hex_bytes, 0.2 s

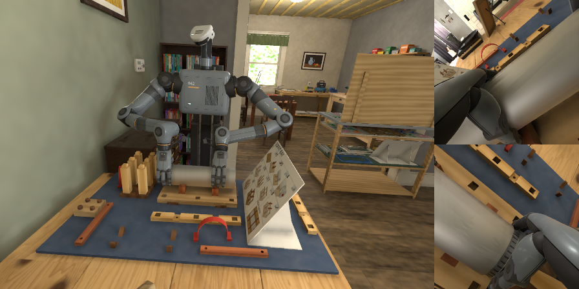R -208 504 932, 3 87 49, -3 50 -87, 94, tips 15 -7 123, 29 104 124, 6 104 124, -17 98 121. L 22 517 932, 0 100 0, 4 0 100, 96, tips 12 5 123, 30 -112 118, 6 -106 124, -18 -110 119. Base. Camera 1322, 2 34 94, 100 -5 0

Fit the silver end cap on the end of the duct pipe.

7D17FD8008008008002DB7EE7FF8098008008007F380080980080080080080080080080080024D800800800800800800800800800800800800800800800
